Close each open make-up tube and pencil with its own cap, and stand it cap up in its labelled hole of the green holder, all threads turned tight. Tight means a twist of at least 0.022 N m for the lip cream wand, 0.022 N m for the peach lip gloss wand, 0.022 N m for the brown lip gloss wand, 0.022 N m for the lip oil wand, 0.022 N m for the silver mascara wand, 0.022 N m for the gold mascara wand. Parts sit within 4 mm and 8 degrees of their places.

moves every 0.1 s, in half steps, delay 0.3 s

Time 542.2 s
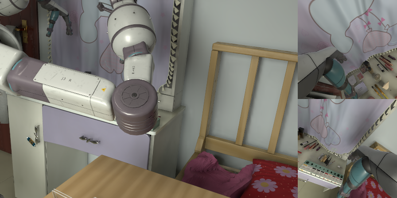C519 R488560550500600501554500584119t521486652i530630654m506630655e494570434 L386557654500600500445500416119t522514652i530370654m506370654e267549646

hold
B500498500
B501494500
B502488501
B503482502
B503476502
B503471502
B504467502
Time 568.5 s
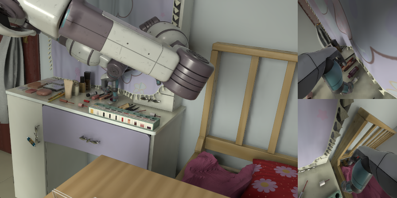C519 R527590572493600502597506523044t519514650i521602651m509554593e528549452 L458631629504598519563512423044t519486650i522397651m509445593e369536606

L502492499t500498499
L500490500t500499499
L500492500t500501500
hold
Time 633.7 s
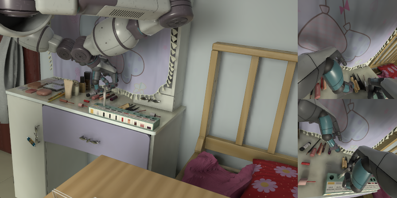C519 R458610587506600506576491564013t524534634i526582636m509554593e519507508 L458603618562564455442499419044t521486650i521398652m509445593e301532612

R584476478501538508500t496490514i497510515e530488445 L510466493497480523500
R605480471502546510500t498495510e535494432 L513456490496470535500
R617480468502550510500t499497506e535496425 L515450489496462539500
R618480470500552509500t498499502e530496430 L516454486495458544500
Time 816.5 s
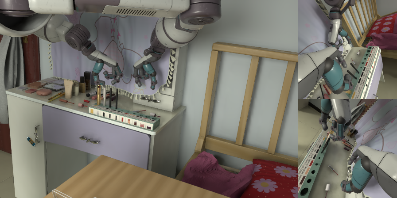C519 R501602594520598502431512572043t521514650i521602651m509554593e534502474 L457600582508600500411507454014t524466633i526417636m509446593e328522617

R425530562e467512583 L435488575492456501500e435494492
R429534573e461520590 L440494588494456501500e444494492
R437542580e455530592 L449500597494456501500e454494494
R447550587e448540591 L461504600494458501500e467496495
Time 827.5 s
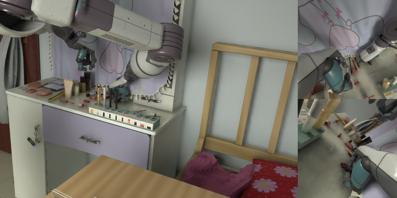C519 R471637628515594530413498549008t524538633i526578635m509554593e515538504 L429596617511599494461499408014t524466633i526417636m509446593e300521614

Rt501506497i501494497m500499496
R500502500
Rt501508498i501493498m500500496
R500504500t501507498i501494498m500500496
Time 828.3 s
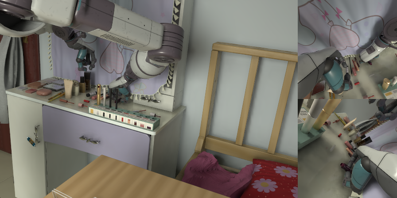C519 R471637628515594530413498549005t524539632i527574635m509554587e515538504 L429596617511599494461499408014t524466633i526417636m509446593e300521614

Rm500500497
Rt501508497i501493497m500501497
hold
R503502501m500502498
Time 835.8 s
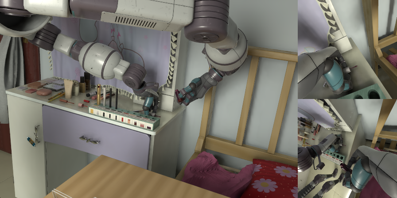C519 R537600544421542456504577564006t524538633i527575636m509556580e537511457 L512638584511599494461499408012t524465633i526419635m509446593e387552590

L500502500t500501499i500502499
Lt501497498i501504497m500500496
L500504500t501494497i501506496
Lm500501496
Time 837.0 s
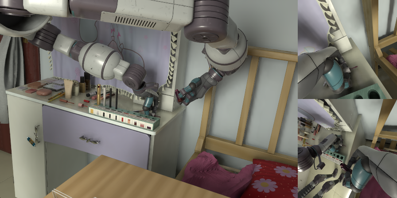C519 R537600544421542456504576564006t524538633i527575636m509556580e537511457 L512639584511599494461499408005t524461632i527426635m509446584e387552590

hold
hold
R495500504504502498500 L498496501
R486498508509504496500 L494484501496500502500
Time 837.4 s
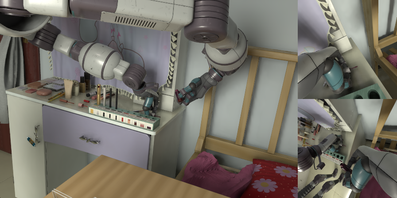C519 R537600544421542456504577564006t524538633i527575636m509556580e537511457 L512639584511599494461499408005t524461632i527426635m509445579e387552590

R469494514517506490500 L482460504492498501500
R455490518524510485500 L468438506483494501500e463474536
R443490523531512482500t501505499i500495498 L447428508474490501500e442470547
R440490527533514481500t502506498i501494497 L432430510466488502500e428474550
R439490529535514480500m500500499 L424434512462486504500e420482546
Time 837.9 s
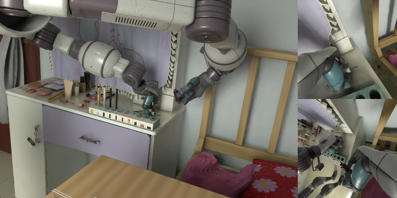C519 R534600546421547460508573568006t524539633i527575636m509556580e537511453 L510636584511599492461497408005t524461633i527426635m509445579e386551592

R437490530534514478500t501507497i501493496 L422440511461486506500e419486540
R436490528536512477500t501508497i501492496 L422444511459488507500e421488535
R436488528536512477500t501509497i501491496 L422444511459488507500e422488532
R438490528533512476500 L422448511458488510500e426490526
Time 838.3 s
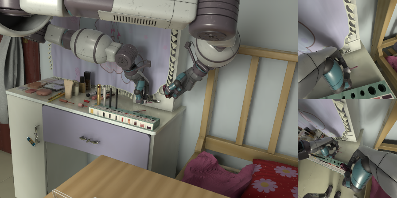C519 R524599551425561475521557579006t525539634i527574636m509556580e538508439 L500623584512596476467481407005t524461633i527426635m509445579e372546601

R438492528531512477500 L422452511461490511500e431492522
R445490524529510481500e499478487 L434458510465492509500
R453494518523506483500 L444470507471494509500
R460494518521506484500t501507498i501493497 L451474504474494510500
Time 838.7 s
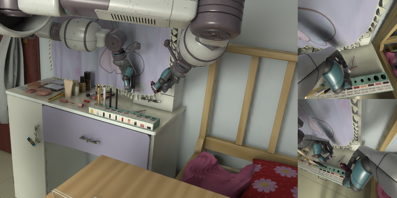C519 R511598559437577500536530588005t525539633i527574635m509556579e537506429 L483610585511586450478453414005t524461633i527426635m509445579e356544608

R462496517520506485500t501504498i501496498e498526490 L452476506475496509500
R461496515520506485500e495546485 L452476506475496509500
R462494517519506483500e495552485 L452476506475496509500
R460494518521506482500t500505498i501494497e495552489 L450476507475494509500
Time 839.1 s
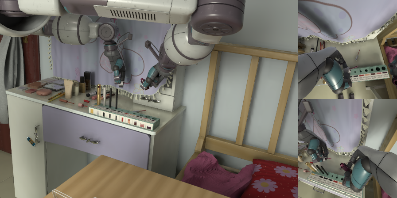C519 R502596564448584517544509590005t525539633i527574635m509556579e537503427 L471602586510574434486435425005t524461633i527426635m509445579e346543610

R457494521522506480500t500506498 L445476509472496510500
R451494524523508479500t500507498i501493497 L440476509470496511500
R446492526526508475500t500508497i501492496 L434472510466496513500
R440492527527510473500t501509497 L425474509463496516500e454498501
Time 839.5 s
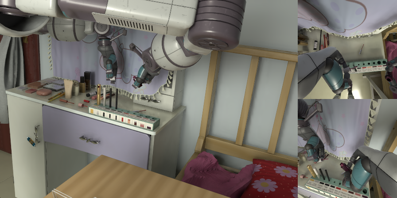C519 R494595568459586530547492588006t526539633i527574635m509556579e536512425 L461597587509563423492423436005t524461633i527426635m509445579e338543611

R434492529528510470500 L422474511462498517500e454498501
R433490532527510468500 L422476511462498517500e458500499
R435494531527510468500 L421482509462500517500
R438494532527510468500 L423482508462500517500
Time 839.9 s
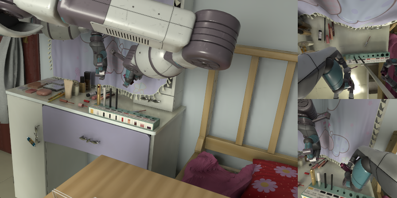C519 R484594573475585546548470582005t525539633i527574635m509556579e535524427 L448591588508545411501411455005t524461633i527426635m509445579e329543612

R434496529525510467500e478578573 L429486507462502519500
R434496529524512465500e473576582 L440490507464502518500
R435494531524512465500e466576585 L460494504471504513500e495502498
R436496533522512466500e459578584 L479500503480504509500e505494502
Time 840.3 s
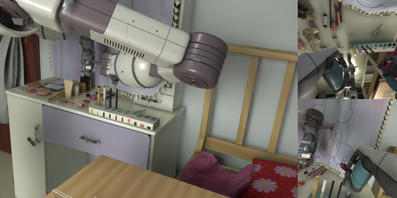C519 R472591580496578563545445571005t525539633i527574635m509556579e532539438 L432586589505522403512403479005t524461633i527426635m509445579e320544611

R439498529520512467500e457572580 L498500501489502505500e513488505
R443498525517512470500e456562574 L506502499e514486507
R458496519514508476500t501507498i501493497e466546557 L505502498498502501500e509488505
R471498513509506485500t501504498i501495498e477530537
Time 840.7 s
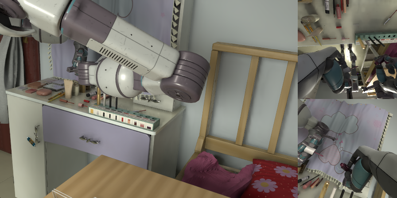C519 R462589586515567573536428559005t525539633i527574635m509556579e526554454 L423583590503503400520402497005t524461633i527426635m509445579e317545611

R487500506t501503499
Ri501496498
Rm500500501
hold
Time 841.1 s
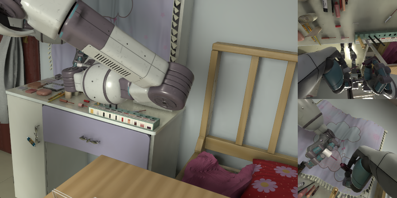C519 R452588590531554578525416548005t525539633i527574635m509556579e519564465 L423583590502500400522402501005t524461633i527426635m509445579e319543611

hold
L503500501501500502500
L504500500500502504500
L509502500501504506500
L511502500501506506500e529486507
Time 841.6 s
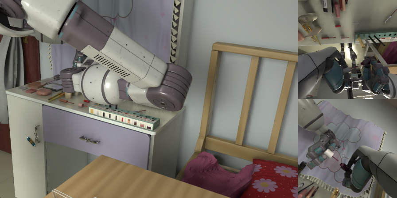C519 R451588591533553578525415547006t525538634i527574635m509556580e518564466 L423583590502500400522402501005t524461633i527426635m509445579e319543611

L513502499500506504500e527478508
L511502500499504503500e523478507
L506502499
hold
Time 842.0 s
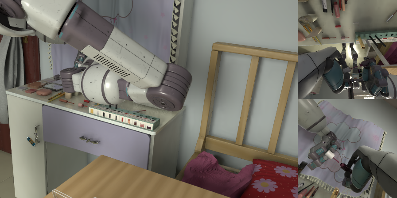C519 R451588591533553578525415547006t525538634i527574635m509556580e518564466 L425584590499500400526403500005t524461633i527426635m509445579e322542612

hold
hold
hold
L502502499
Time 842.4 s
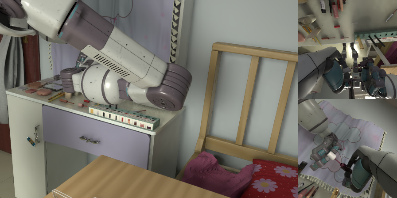C519 R451588591533553578525415547006t525538634i527574635m509556580e518564466 L426584589498499400527404500005t524461633i527426635m509445579e325539613

L501502497500496500500
L505502496
L507502497
L510502498
L511502500500498500500
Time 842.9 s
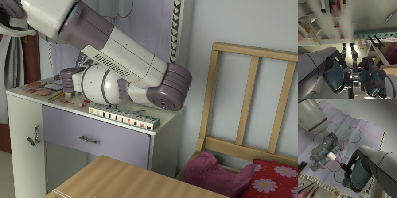C519 R451588591533553578525415547006t525538634i527574635m509556580e518564466 L426584589500500400527404500005t524461633i527426635m509445579e325539613

L513502499
L513502499
L513502499
L513502499
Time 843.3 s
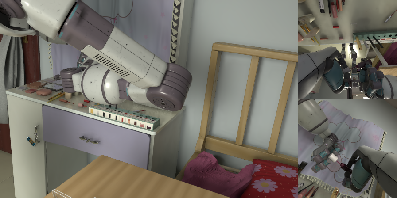C519 R451588591533553578525415547006t525538634i527574635m509556580e518564466 L428584589500500400527404501005t524461633i527426635m509445579e326540613

L513502499
L511502500
L511502500
L512502497
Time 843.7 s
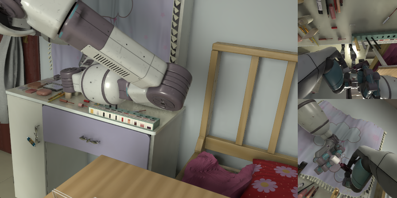C519 R451588591533553578525415547006t525538634i527574635m509556580e518564466 L431585589500500400527404501005t524461633i527426635m509445579e328540613

L510502498
hold
hold
hold
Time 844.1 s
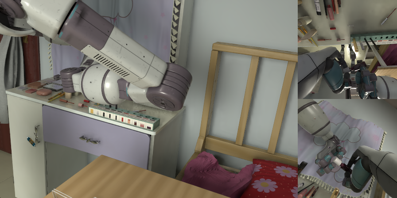C519 R451588591533553578525415547006t525538634i527574635m509556580e518564466 L433585588501500400527404501005t524461633i527426635m509445579e331540612

L500498500501498502500
L504494498502494504500
L505492498503494507500
L505494498502496510500
hold
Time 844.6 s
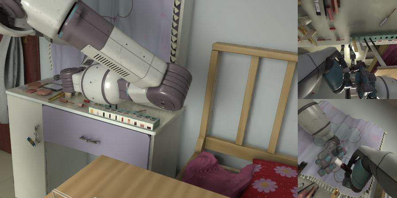C519 R451588591533553578525415547006t525538634i527574635m509556580e518564466 L434585588501500400527404501005t524461633i527426635m509445579e331541612

L502502499500500504500
L500504500
L500506500
L500506500
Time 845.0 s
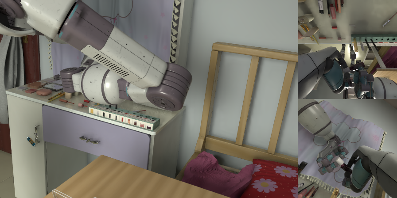C519 R451588591533553578525415547006t525538634i527574635m509556580e518564466 L435584588504501400532405500005t524461633i527426635m509445579e332539613

L500506500
L499506503
L501506506
L501504506
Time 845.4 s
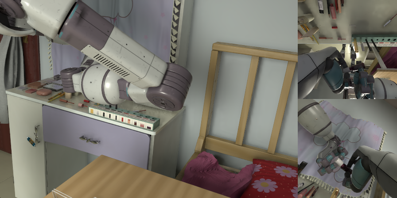C519 R451588591533553578525415547006t525538634i527574635m509556580e518564466 L435585588504501400533406500005t524461633i527426635m509445579e332540613

Lt503492497
L499500498
Rt500505498i500496499 L500500489
L499500487
